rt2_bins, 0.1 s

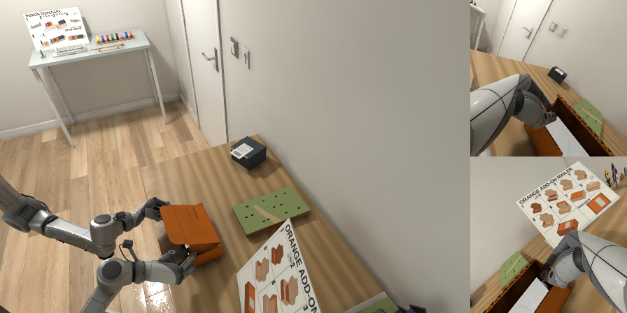R 557 -88 77, 81 45 -37, 49 -87 0, 0, tips 16 36 135, 18 58 136, 7 47 75, -11 44 67. L 555 85 77, 82 -44 -38, -48 -88 -1, 0, tips 17 -41 134, 17 -64 136, 7 -48 75, -11 -44 66. Base. Camera 497 -608 908, 30 69 -66, 90 -43 -4

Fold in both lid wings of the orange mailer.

0 128 128 128 128 128 128 251 128 127 128 128 129 128 128 128 128 128 128 128 128 128 128 128 128 128 255 128 129 128 128 127 128 128 128 128 128 128 128 128 128 128
